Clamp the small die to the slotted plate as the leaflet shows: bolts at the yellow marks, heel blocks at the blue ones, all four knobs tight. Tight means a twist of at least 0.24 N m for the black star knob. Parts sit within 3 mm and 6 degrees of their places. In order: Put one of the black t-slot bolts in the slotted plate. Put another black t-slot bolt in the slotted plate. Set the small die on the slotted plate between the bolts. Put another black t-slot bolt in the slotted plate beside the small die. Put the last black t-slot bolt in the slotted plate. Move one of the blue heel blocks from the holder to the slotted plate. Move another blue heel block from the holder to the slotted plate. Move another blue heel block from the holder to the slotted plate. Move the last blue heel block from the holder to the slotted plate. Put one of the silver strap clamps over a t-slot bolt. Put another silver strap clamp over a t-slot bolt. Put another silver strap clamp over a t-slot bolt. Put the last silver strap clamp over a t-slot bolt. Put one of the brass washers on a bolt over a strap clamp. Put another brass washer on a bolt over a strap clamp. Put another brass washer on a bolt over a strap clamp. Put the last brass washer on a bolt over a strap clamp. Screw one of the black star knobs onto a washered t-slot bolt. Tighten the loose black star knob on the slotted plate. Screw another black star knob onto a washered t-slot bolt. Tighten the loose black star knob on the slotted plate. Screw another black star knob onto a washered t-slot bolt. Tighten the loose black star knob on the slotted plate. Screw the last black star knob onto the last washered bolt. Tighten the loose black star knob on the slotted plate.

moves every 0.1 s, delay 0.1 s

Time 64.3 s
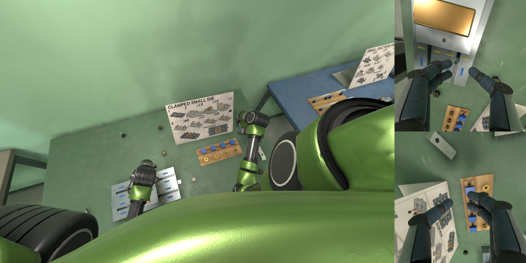C564 R564697350500600500525500403026t500478645i512521647m488521646e546654251 L438700282499600491455508589030t500524646i512477647m488478646e437642186

L450493552501481500500
L449498553502484500500
L449501553502486501500
L448503552503488501500
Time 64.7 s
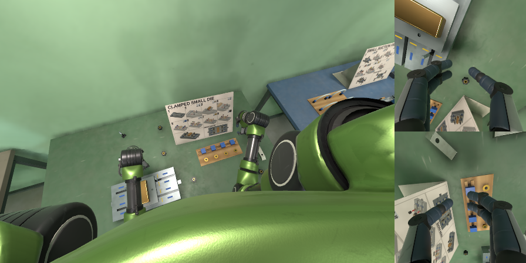C564 R564697350500600500525500403026t500478645i512521647m488521646e546654250 L421697300502600492436507577030t500524646i512477647m488477646e447651206

L449504552503489502500
L449504552503490502500
L450504552503491502500
L450503552503492502500
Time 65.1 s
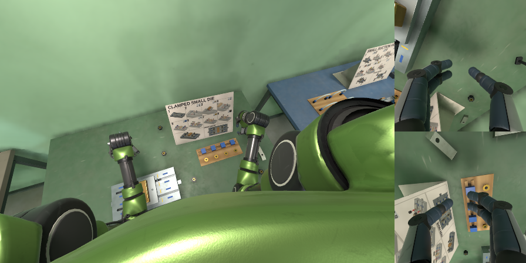C564 R564697350500600500525500403026t500478645i512521647m488521646e546654250 L403698318502600495426505567030t500524646i512477647m488477646e444655229

L450503552503493501500
L450505552503494501500
L450507552502495501500
L453511549502495502500
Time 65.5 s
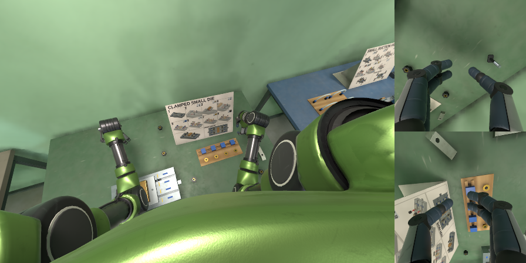C564 R564697349500600500525500403026t500478645i512521647m488521646e546654250 L385700337502600498420503560030t500524646i512477647m488477646e435653250

L458515544502496502500
L470519532
L482520520
L493514509
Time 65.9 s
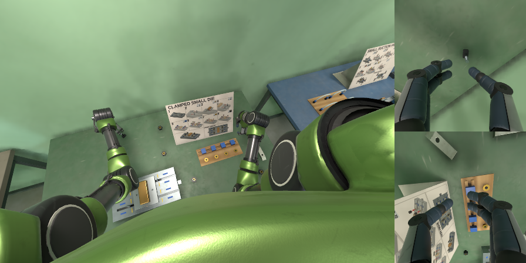C564 R564697349500600500525500403026t500478645i512521647m488521646e547654249 L370705353501600499417501556030t500524646i512477647m488477646e425646267

hold
L501501499501499500500
hold
hold
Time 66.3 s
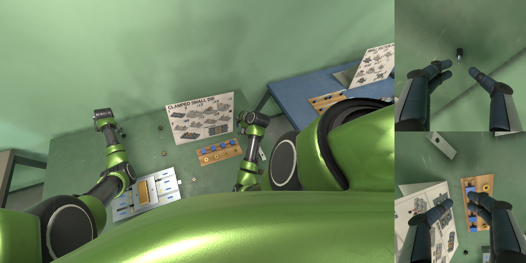C564 R564697349500600500525500403026t500478645i512521647m488521646e547654249 L368708355500600500417500556030t500524646i512477647m488477646e423645269

L501509499500497501500
L502518498500495501500t500496500i500504500m500504500
L502524498500495501500t500497499i500502499m500502499
L501524499t500497500i500503500m500503500
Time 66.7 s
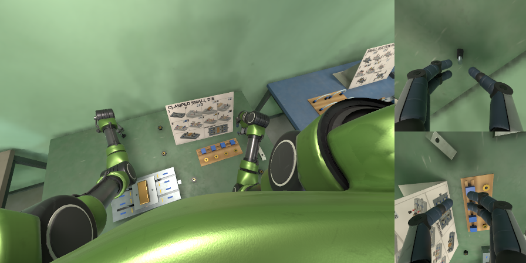C564 R564697349500600500525500403026t500478645i512521647m488521646e547654249 L368711355500600500415500553029t500524646i512477647m488478646e423645270

L501523499t500497500
L501523499t500495498i500504499m500504499
L501522499t500499500i500501500m500501500
L500519499
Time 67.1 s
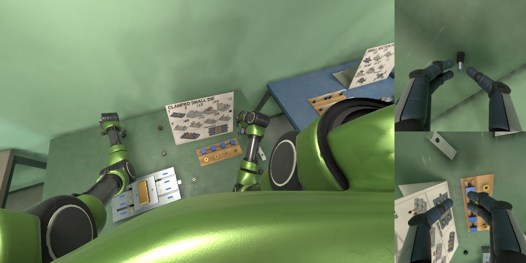C564 R564697349500600500525500403026t500478645i512521647m488521646e547654249 L368720355500600500414500551022t500520645i512480646m488481646e422644271

L500512499m500499501
hold
hold
Lt500496500i500503500m500504500
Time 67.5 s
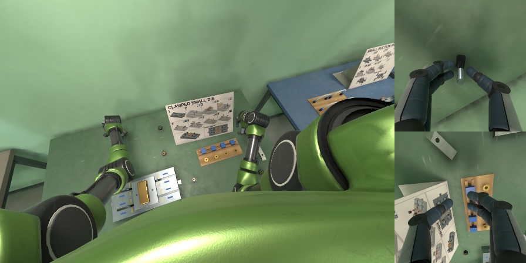C564 R564697349500600500525500403026t500478645i512521647m488521646e547654249 L368725355499600500414500551022t500520645i512481646m488481647e422643273

Li500504500m500505500
Lt500495500i500504500m500505500
Lt500495500i500504500m500505500
Lt500496500i500504500m500505500
